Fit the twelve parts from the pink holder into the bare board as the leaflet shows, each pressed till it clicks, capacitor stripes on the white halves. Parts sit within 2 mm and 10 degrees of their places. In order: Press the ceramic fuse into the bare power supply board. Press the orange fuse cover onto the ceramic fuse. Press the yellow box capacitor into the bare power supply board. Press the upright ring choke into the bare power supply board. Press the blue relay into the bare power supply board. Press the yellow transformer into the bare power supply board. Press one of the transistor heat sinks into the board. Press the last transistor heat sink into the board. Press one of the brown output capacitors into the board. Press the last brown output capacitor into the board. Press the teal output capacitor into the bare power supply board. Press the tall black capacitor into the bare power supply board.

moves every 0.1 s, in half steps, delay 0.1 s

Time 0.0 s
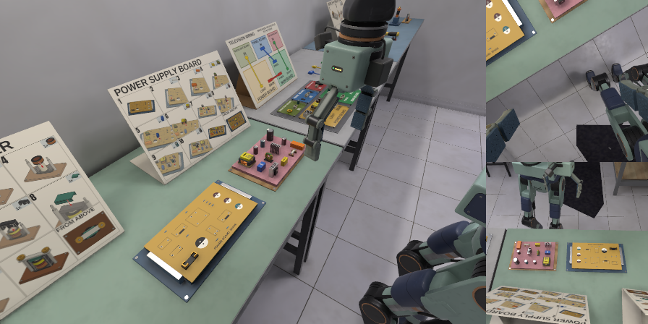C539 R542571355500600501577500564138e620459346

hold
B500501499
B499505497
B498511493
B497516489
B497521486
B497525483
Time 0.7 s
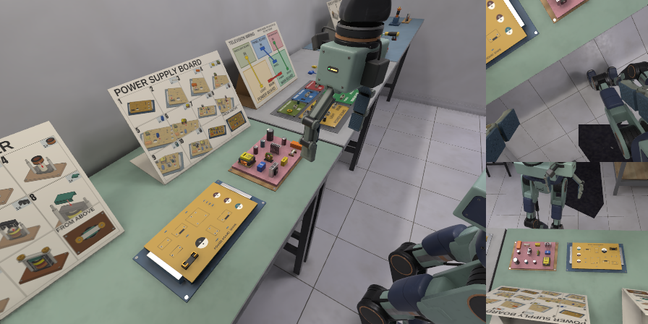C539 R540571354500600500578500563138e617459343

B496529481
B495532479
B495534478
B495536476
B495537475
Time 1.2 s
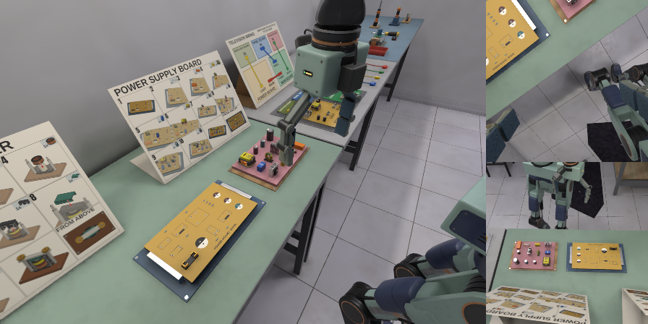C539 R530571350500600500582500557138e606459334

B495537475
B495536476
B495534477
B495532478
B495529480
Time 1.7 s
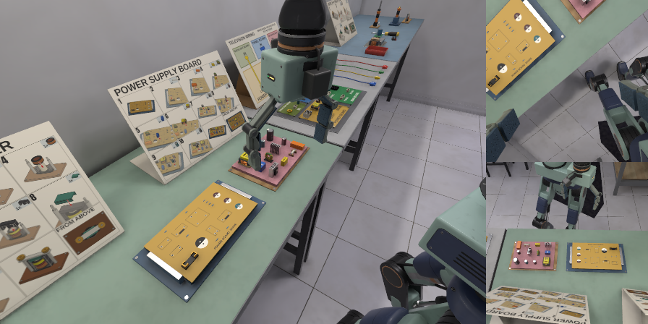C539 R517571346500600500587500549138e592459324

B496526483
B497522486
B498517489
B498512492
B499507495
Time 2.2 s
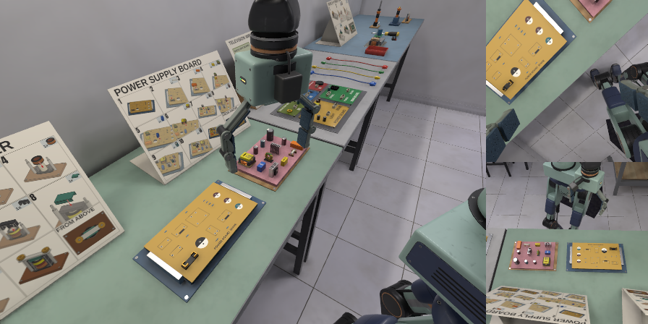C539 R508571345500600501590500544138e582459317

hold
hold
hold
hold
hold
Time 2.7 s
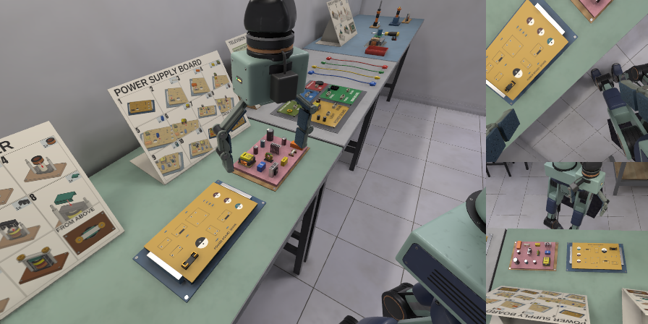C539 R508571345500600501590500543138e581459317

hold
R503502517500498500500
R509504538500496500500
R517506570500492500500
R524508595500488500500
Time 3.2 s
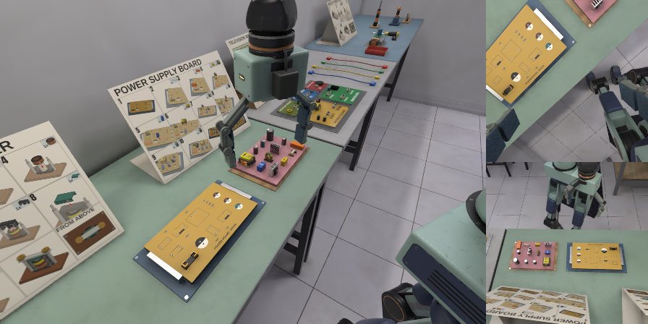C539 R509571350500600501589500545138e580460317

R529512616500486500500
R532512625500484500500
R532512628500484500500
R532512628501484501500
R530512621501486501500
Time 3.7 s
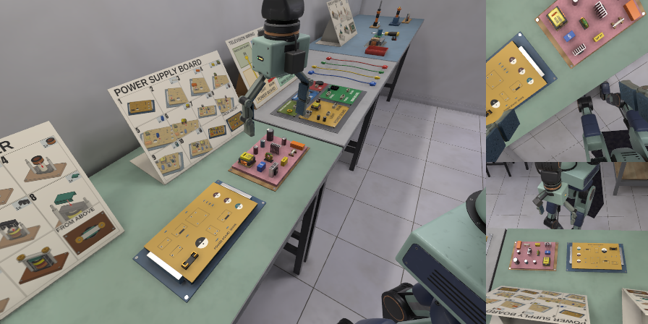C539 R517574383500600500582500557138e575463327

R527510607501488501500
R520506581503490500500
R512504549503494500500
R504502520
hold
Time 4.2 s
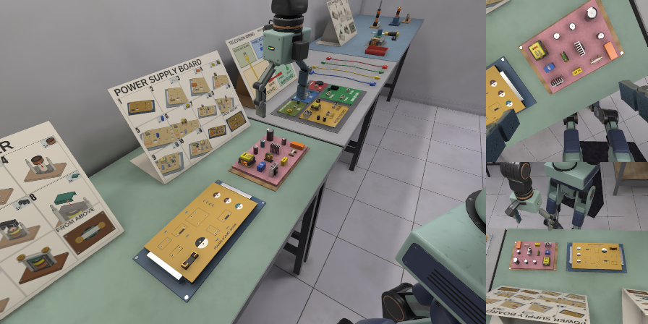C539 R523576404500600500576500565138e570468339

R500500500
hold
R501500501
R506508505497508497500
R512516511493520493460
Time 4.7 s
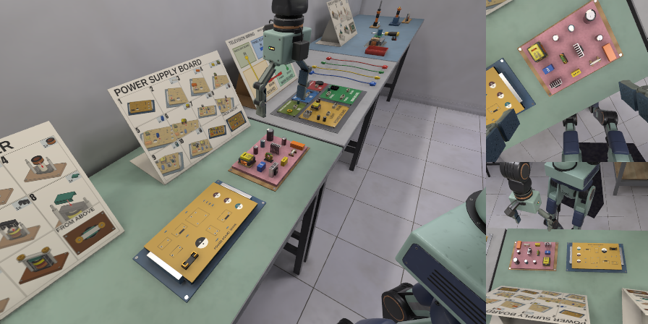C539 R523577405500600500577500564138e569468340

R518530519484538491460
R525544529478552488460
R528554534473562488460
R530556533470566491460
R528558531469566496460e482568581
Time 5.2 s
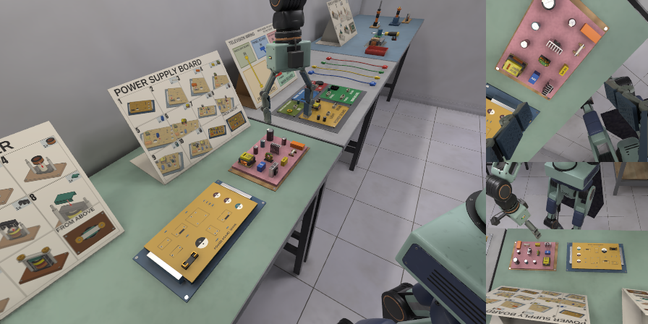C539 R529587411505598480597500525101e561478352

R528562531469566498460
R524566530469566504460
R524568527469566507460
R519572523475562509466
R513572518479552511500
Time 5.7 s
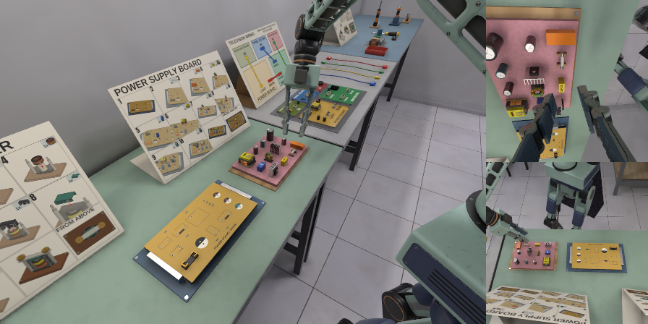C539 R536603418486589456595499469035e562497374

R507556510486534509500
R505538507495518506500
R499518501
R499506499500502500500
hold
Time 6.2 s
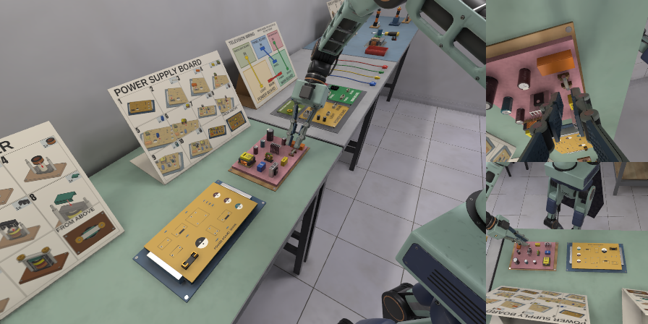C539 R538616421467582453582500443016e568505384

hold
R503508497
R504516496
R503518497
R501516499
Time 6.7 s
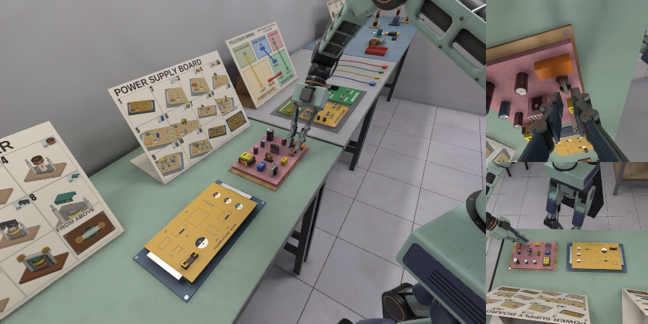C539 R538618420468582453582500443016e567506384

R500512500
R500508500
R500504500
R500502500500502500484
hold
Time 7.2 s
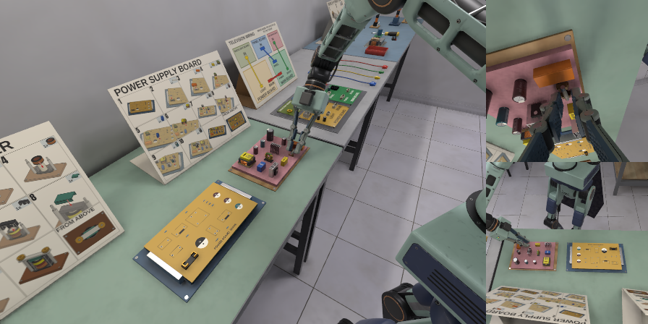C539 R538621420467582453582500443016e567508385

hold
hold
hold
hold
R500498500
R500486500
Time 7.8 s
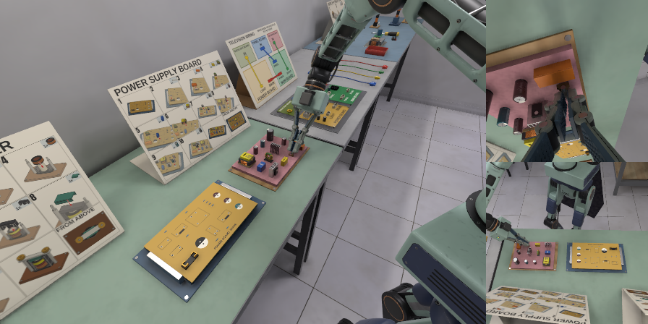C539 R538621420467582453582500443005e567508385

R497468494
R481448474
R464436448e481440447
R445442424
R433456408
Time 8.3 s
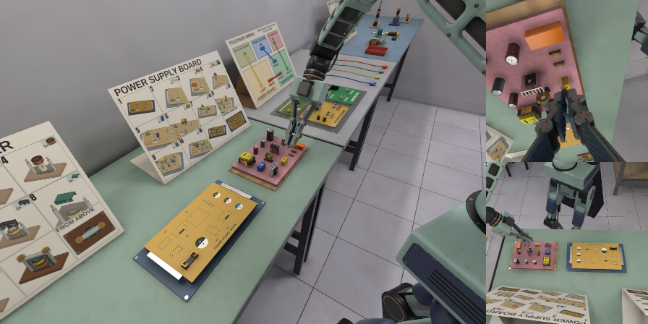C539 R533609413467582454582500442005e566498378

R428472401
R425484398
R425494398
R425498398
R424500397
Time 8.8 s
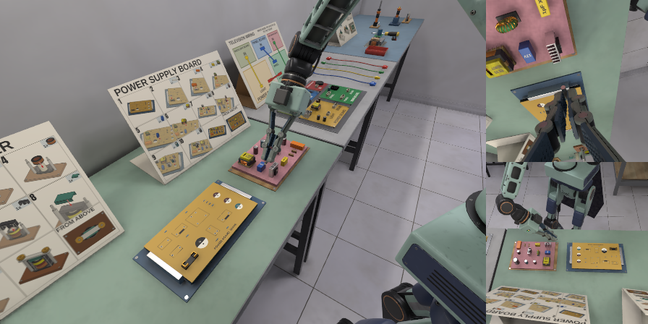C539 R513603386467582453582500443005e560485361

R424500397e474482446
R425500395500498500500
R425500395
R425502398
R424504397
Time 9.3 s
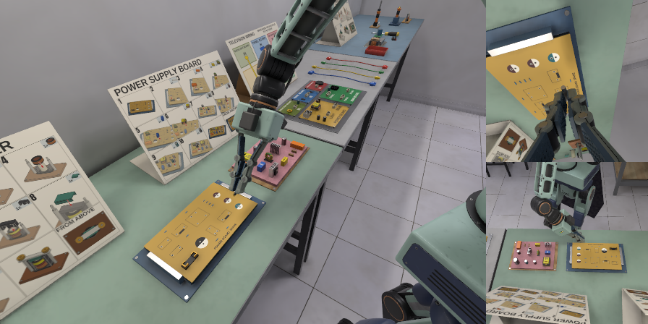C539 R492604358468582453583500444005e553481347

R425510398
R428520401
R434532409
R443540423e461530472
R464540450
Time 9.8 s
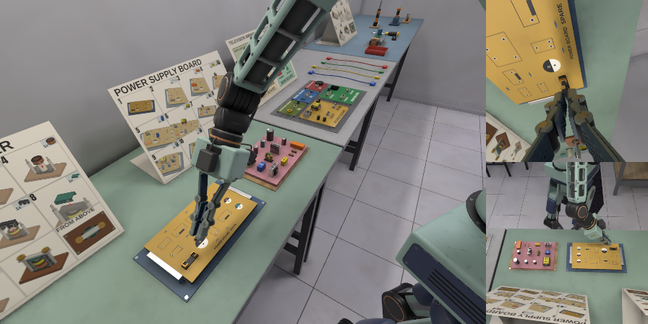C539 R473609331468582453583499444005e545483336

R482532478
R496516496
hold
hold
hold
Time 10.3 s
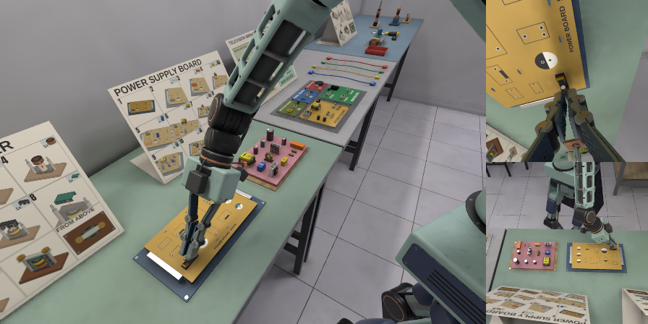C539 R469615327468582453582500443005e540488334

R497504500
R496508499
R496514499
R497518500
R499516501
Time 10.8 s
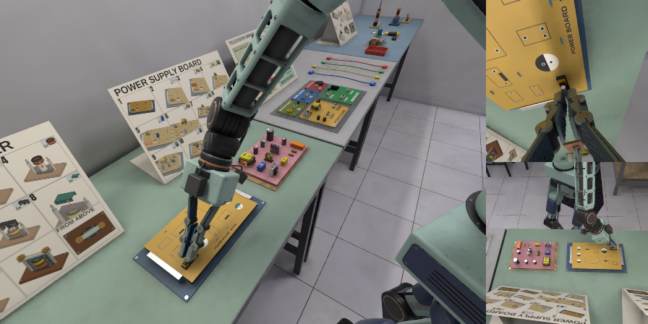C539 R468616326468582453582500443005e539489335

R500512500
R500512500
R500516500
hold
hold
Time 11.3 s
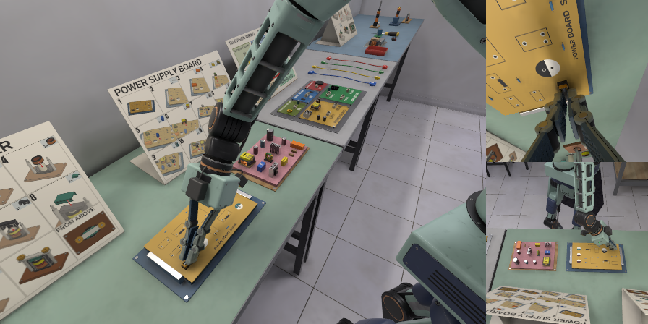C539 R468619326467582453582500443005e538491336

R500504500
R500500500
R500498500
hold
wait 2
R500498500500500500510
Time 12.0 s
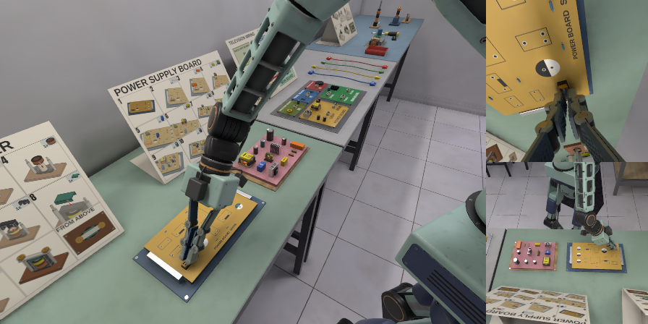C539 R468619326468582453582500443005e538491336

R500498500500500500509
hold
hold
R500498500
R501484501
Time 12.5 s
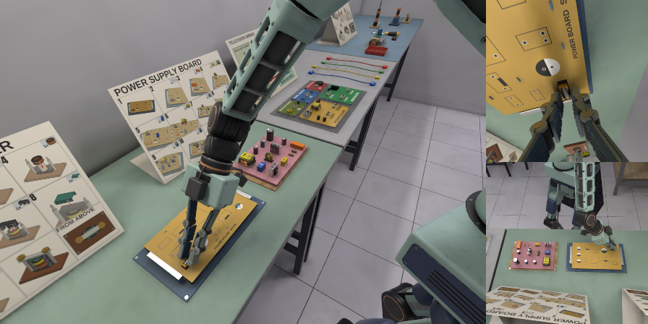C539 R468619326468582453582500443015e538491335

R504470504500498500514
R519460526504490498500
R539460552507478495500
R560474583512464492500
R573490600515456492500
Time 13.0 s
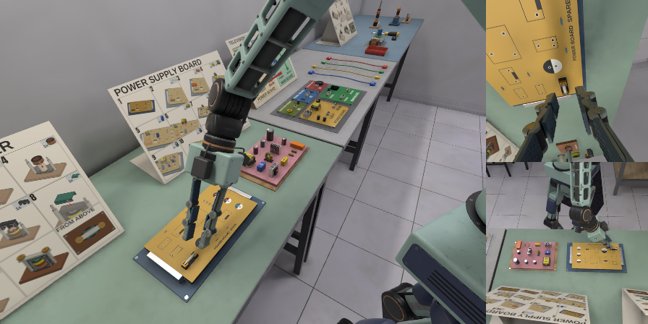C539 R474610334474584453588501453029e542486335

R581498610518452492500e500508524
R584502613520450494500e501508523
R582502611520450496500e504508525
R582502614518450498500
R582502614520450499500
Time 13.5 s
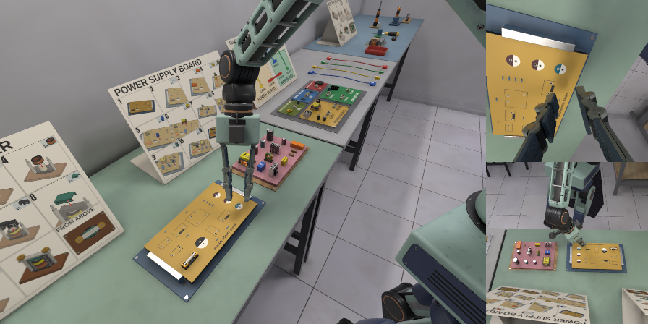C539 R496609364498593462600501496029e544487341

R579502612521450501500
R581502613521450503500
R581500613519450504500
R578502610517452505500
R581502613519452509500
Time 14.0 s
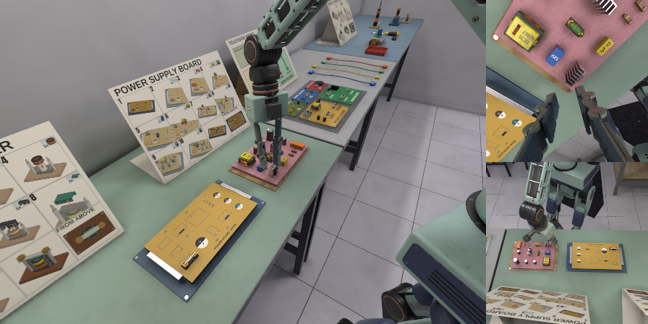C539 R518609394508598481591500541029e550486350

R581506613517452511500
R576510609516452512500
R569520599515456511500
R561526587513462509500e536510544
R542528561507474507500e523514534
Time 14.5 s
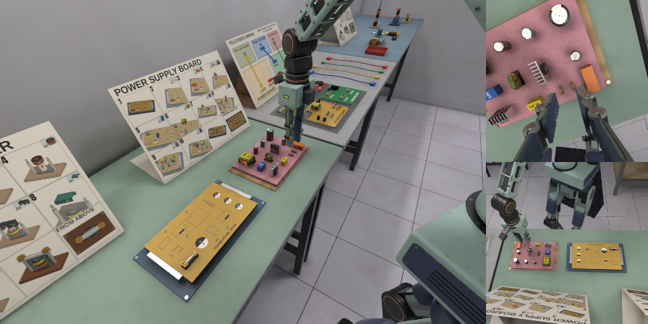C539 R538613422503600497565500576029e562484362

R524524533504484504500
R508514512
hold
hold
hold
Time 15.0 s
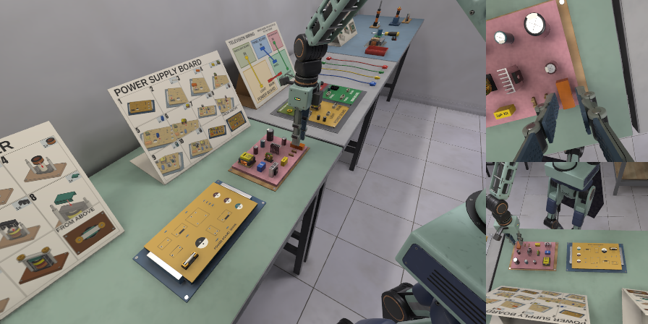C539 R543617429500600500557500582029e566487368

R499508499
R497516497
R499520499
R500516500
R500512500
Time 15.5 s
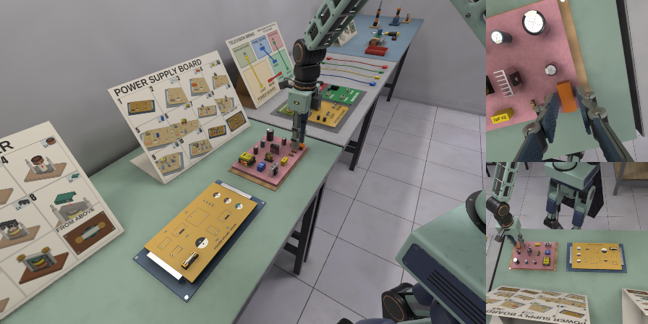C539 R543620429500600500557500582029e565488369

R499508499
hold
R500502500500498500471
hold
hold
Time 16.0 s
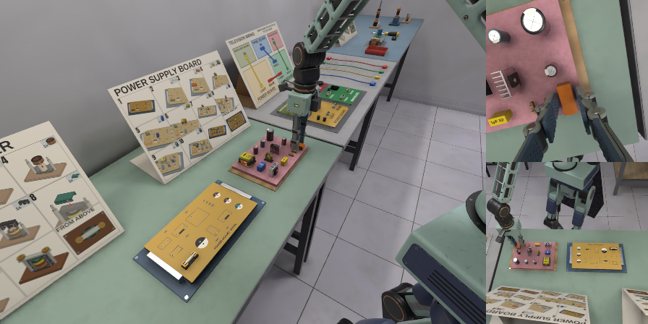C539 R543622428500600500556500583025e564489369

hold
hold
hold
R500498500
R500484500
R497468494500498500500
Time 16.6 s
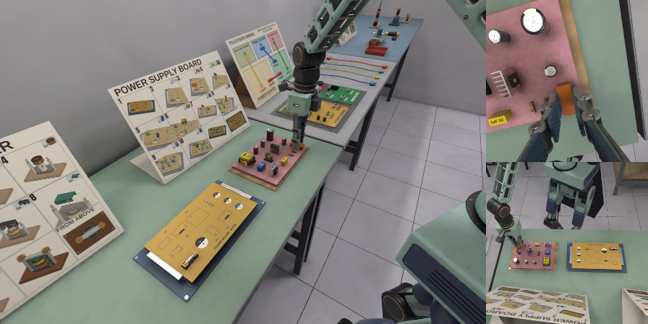C539 R543621428500600500556500583018e564489369

R485448475500490500500
R467434453500480500500
R448436430500470500500
R436450411499462499500
R431468401499458499500
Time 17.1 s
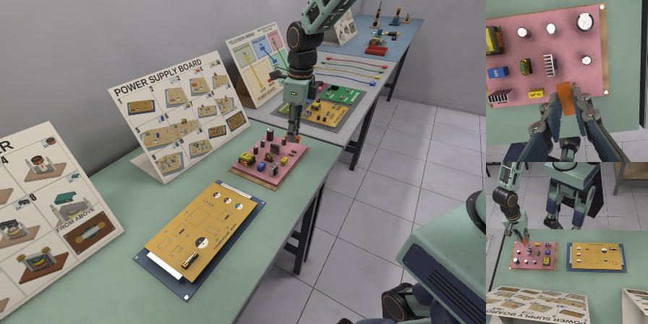C539 R534606417500600501541499591018e566480359

R427482397499456499500
R428494398499456499500
R425498398497456500500
R425500395499454501500
R428500398500454500500
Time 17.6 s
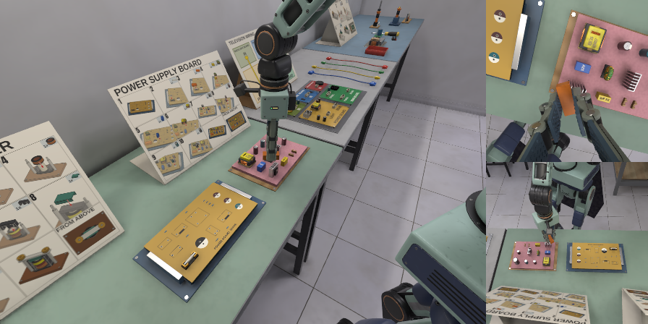C539 R514603389500600500501500600018e563474346

R427500397500456500500e473502461
R425500395499456501500e469506463
R428502398499456501500
R425502398499454501500
R425502398500456500500
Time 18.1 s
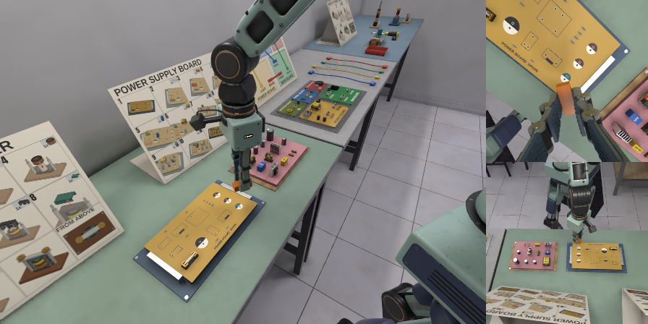C539 R494603361500600500459500591018e556475336

R425506398500456500500
R425514395500454500500
R430524402499458501500
R437536412499462501500
R449544428499470501500
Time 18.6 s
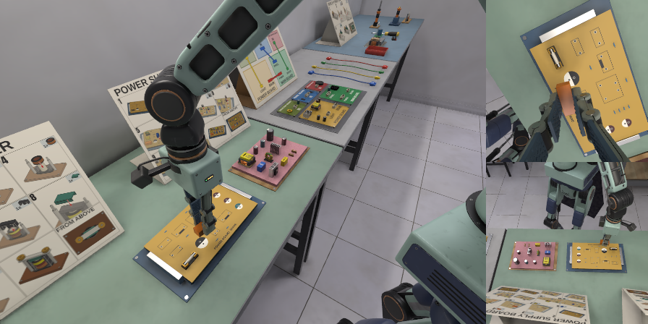C539 R474607334501600500426500567018e544482329

R467542456499480501500
R485534481500490503500
R496518496
hold
R500500500
